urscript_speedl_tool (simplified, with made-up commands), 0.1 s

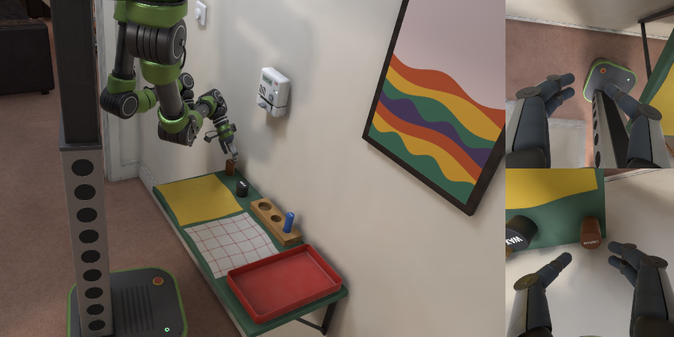R 42 1011 1591, 31 94 15, -44 1 90, 53, tips 0 -35 145, 12 34 147, -12 35 147. L -147 1033 1705, 0 100 0, 53 0 -85, 44, tips 0 31 146, 12 -30 147, -12 -30 147. Base. Camera 1929, 7 56 83, 99 -13 0

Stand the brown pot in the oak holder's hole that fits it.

right: speedl(in_tool([0.000, -0.005, 0.001, 0.00, 0.00, 0.00]), a=5)
right: rq_move(148)
right: set_thumb([0.000, 0.000, 0.000])
right: set_index([0.000, 0.000, 0.000])
right: set_middle([0.000, 0.000, 0.000])
left: speedl(in_tool([-0.001, 0.003, -0.001, 0.00, 0.00, 0.00]), a=5)
left: rq_move(167)
left: set_thumb([0.000, 0.000, 0.000])
left: set_index([0.000, 0.000, 0.000])
left: set_middle([0.000, 0.000, 0.000])
set_base([0.000, 0.000, 0.00])
